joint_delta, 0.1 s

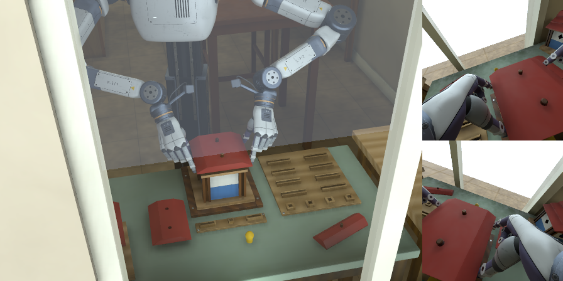R joints 65 22 -95 99 31 -52 90, 513 77 142, -9 35 -93, 98 21 -2, 67, tips 15 -9 124, 20 103 125, 6 43 74, -10 40 66, -21 39 59. L joints 26 69 -58 122 22 -48 92, 468 253 141, 9 -36 -93, -96 -28 2, 64, tips 13 8 124, 20 -100 126, 6 -43 74, -10 -40 66, -22 -39 60. Torso joints 830. Base. Camera 1729 257 1066, -81 -8 -57, -6 100 -4

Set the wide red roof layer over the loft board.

R492493489487486516508501t503499500i502503499m500500500r500500500l500500499 L489487496485481514502499t502500500i502497499m500500500r500500501l500500500 T501 B500500500
